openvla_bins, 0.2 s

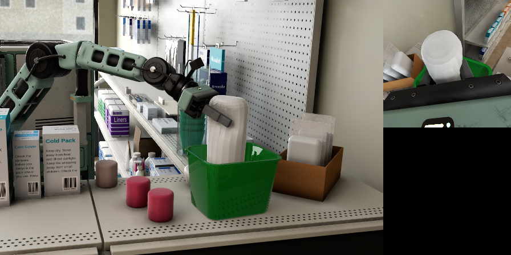R 93 -19 1178, 78 53 -33, -48 18 -86, 39. Camera 477, 4 -97 -23

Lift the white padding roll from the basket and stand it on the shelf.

128 109 123 128 128 128 87
